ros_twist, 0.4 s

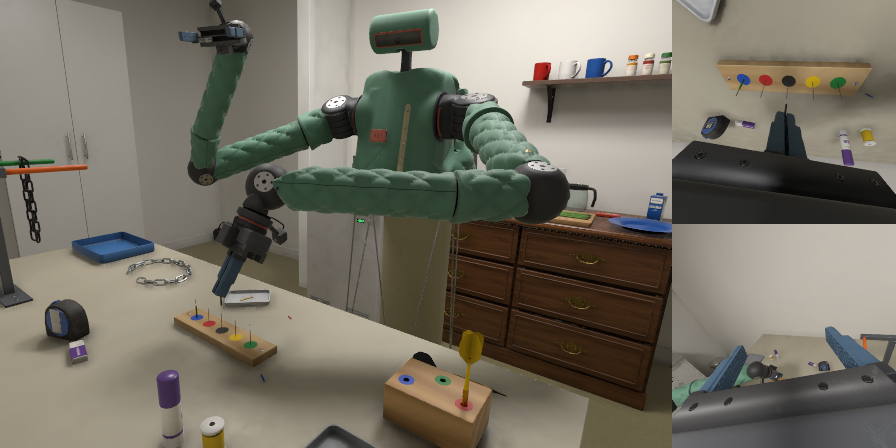R 676 -256 1420, 89 42 -17, 42 -91 -7, 110. L 917 35 918, 48 -15 -86, 31 95 0, 2. Camera 1362 572 1210, -81 -53 -24, -55 84 2

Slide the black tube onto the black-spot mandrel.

right_twist: {linear: {x: 0.000, y: 0.001, z: 0.001}, angular: {x: 0.00, y: 0.00, z: 0.00}}
right_gripper: {position: 0.110}
left_twist: {linear: {x: 0.001, y: -0.004, z: -0.016}, angular: {x: 0.00, y: 0.00, z: 0.00}}
left_gripper: {position: 0.000}
